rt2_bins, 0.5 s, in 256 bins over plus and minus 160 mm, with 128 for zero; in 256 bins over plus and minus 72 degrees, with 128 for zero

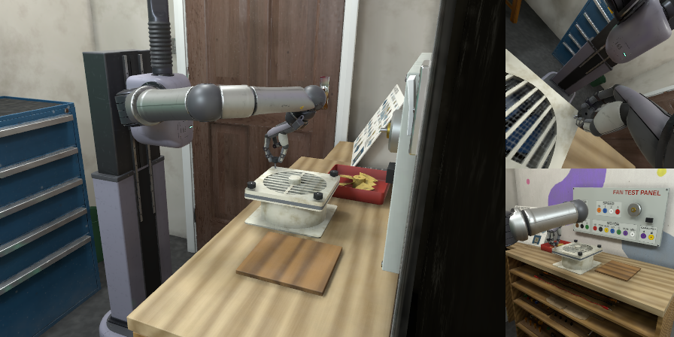R 432 -22 124, 0 0 -100, -99 13 0, 15, tips 12 26 104, 20 53 106, 6 53 105, -8 37 47. Base. Camera 777 -1035 463, -36 87 -33, 92 38 0

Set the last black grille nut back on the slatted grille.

0 127 128 124 128 128 128 254 128 128 128 128 128 128 128 128 128 128 128 128 128 128 128
